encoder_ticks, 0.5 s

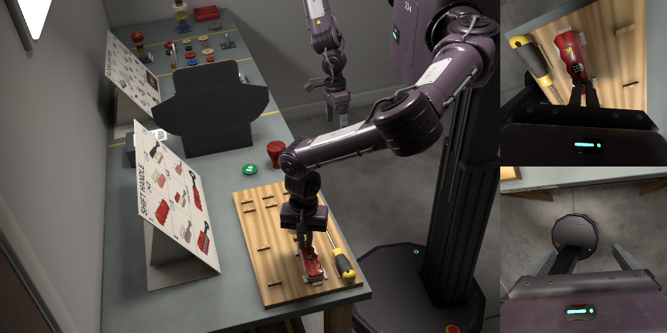R joints -66 147 7 134 -11 -18 146, 254 -208 933, 0 17 -98, 17 -97 -17, 110. L joints 89 51 -125 97 -54 -5 -152, 441 281 915, 0 0 -100, 96 -29 0, 8. Torso joints 881. Base. Camera 553 1126 1851, 0 -79 -62, -99 8 -10
1292,3717,2125,3567,1928,1846,3708,110,3061,2625,626,3154,1432,1991,320,8,881,0,0,2048

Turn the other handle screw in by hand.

1292,3717,2125,3567,1928,1846,3708,110,3065,2622,620,3154,1435,1994,275,23,881,0,0,2048
